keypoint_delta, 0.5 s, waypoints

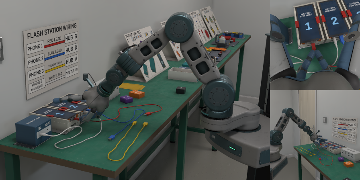R -195 584 1529, -54 77 34, 84 48 25, 116, tips 0 -126 136, 128 0 134, 0 8 153, -10 0 154. Base. Camera 645, 1 29 96, 100 -3 0

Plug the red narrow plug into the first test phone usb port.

R499501504511504504485492497t500501500i500500500m500485490r514500491 B500500499
